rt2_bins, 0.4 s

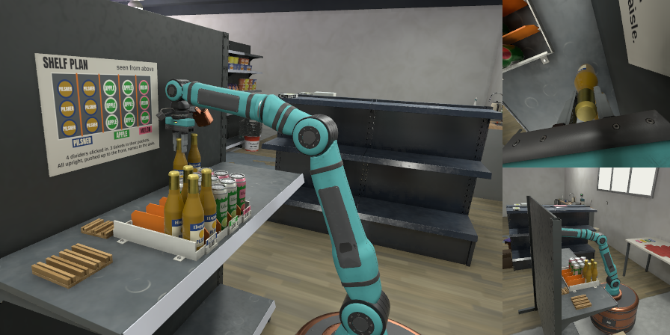R 818 -95 170, 0 1 -100, 99 -15 0, 29. Base. Camera 98 1011 460, 34 -90 -26, -93 -36 4

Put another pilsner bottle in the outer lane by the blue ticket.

0 127 131 142 128 128 130 212 128 128 128
